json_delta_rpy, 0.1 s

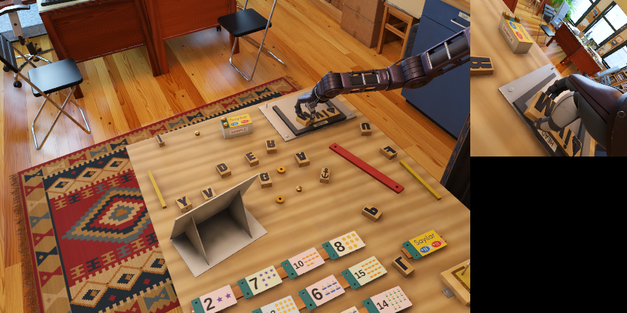R 95 -690 76, 1 1 -100, -51 -86 -1, 45, tips 13 10 105, 20 67 105, 5 67 105, -9 36 47, -18 35 43. Base. Camera 1235 -445 1005, -65 -31 -70, -37 93 -7

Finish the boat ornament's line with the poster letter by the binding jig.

{"arm": {"position": {"x": -4.7, "y": -7.9, "z": -6.2}, "rotation": {"roll": 0.0, "pitch": 0.0, "yaw": -3.1}, "grip": 0.37}}
